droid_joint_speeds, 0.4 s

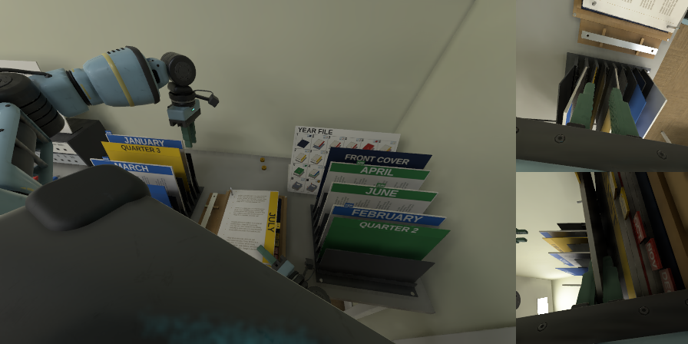R joints 11 2 -42 82 96 -31 -14, 322 154 64, 30 95 -9, 5 -11 -99, 5. L joints 120 70 -108 92 99 -97 -47, 420 477 328, -15 -1 -99, -91 -38 14, 21. Torso joints 503. Base. Head 30 45. Camera 103 41 681, 61 35 -71, 50 -87 0

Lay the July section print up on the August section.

[0.00, 0.00, 0.00, 0.00, 0.00, 0.00, 0.00, 1.00, 0.01, 0.20, 0.12, -0.49, -0.06, -0.21, -0.67, 0.81, 0.000, 0.000, 0.000, 0.000, 0.00, 0.00]
